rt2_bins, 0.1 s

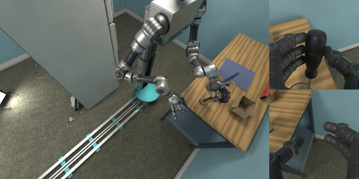R 518 -332 1098, 84 26 -48, 30 -95 0, 34, tips 0 -27 145, 23 24 146, 0 25 146, -23 102 129. L 675 -97 1126, 85 -27 -46, -35 -93 -11, 26, tips 0 23 145, 23 -19 146, 0 -21 146, -23 -20 146. Base. Camera 449 -791 1855, -32 35 -88, 69 72 3

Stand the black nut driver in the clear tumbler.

0 128 128 128 128 128 128 186 128 128 128 128 128 128 128 128 128 128 128 128 125 131 119 128 128 128 232 128 128 128 128 128 128 128 128 128 128 128 128 128 128 128
